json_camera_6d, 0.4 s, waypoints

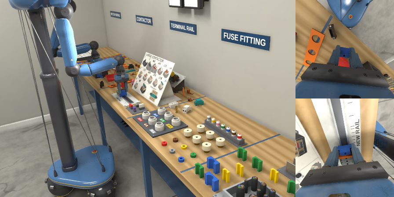R -178 -56 2040, 8 92 39, -90 23 -37, 41. L -404 -212 2320, 9 92 39, -81 -16 57, 31. Base. Camera 1623, -8 -92 -38
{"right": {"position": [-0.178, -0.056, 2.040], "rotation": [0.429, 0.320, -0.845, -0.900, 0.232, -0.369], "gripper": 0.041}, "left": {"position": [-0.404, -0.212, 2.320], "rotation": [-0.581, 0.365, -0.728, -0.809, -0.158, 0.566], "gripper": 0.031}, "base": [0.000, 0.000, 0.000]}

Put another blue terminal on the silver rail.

{"right": {"position": [-0.176, -0.074, 2.027], "rotation": [0.436, 0.310, -0.845, -0.896, 0.235, -0.376], "gripper": 0.020}, "left": {"position": [-0.352, -0.218, 2.259], "rotation": [-0.352, 0.387, -0.852, -0.932, -0.065, 0.356], "gripper": 0.000}, "base": [0.000, 0.001, 0.000]}
